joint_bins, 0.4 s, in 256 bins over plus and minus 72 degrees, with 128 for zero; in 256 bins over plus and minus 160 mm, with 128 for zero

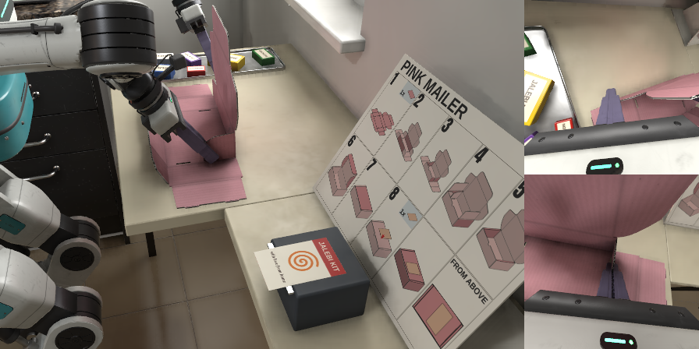R joints 101 26 -124 123 44 -69 113, 474 -100 19, 59 1 -81, 1 -100 0, 2. L joints 69 56 -72 95 90 -61 27, 557 208 56, 30 -44 -84, -19 -90 40, 0. Torso joints 269. Base. Camera 337 -970 607, 22 78 -59, 96 -27 1

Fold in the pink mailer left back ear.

128 128 128 128 128 128 128 0 130 128 121 143 117 129 148 0 128 128 128 128
